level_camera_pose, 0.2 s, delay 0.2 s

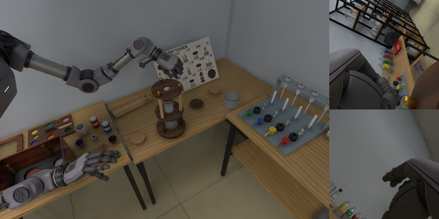R -246 586 349, 87 49 4, 47 -84 27, 96, tips 15 -12 123, 26 105 124, 5 106 125, -16 106 122, -40 102 103. L 16 549 800, 50 86 7, -59 29 75, 0, tips 31 -45 85, 19 -35 119, 5 -43 74, -11 -40 66, -27 -37 59. Base. Camera 925, -7 69 72, 100 10 0
R439647337587549504547416527096t500500500i500500500m500500500r500500500l500500500 L504637450550586507441529575000t500500500i500500500m500500500r500500500l500500500 B500500500

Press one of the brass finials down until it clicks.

R439646337587550504547416527096 L504636451527596492431526568000t494504495i501485506m500500501
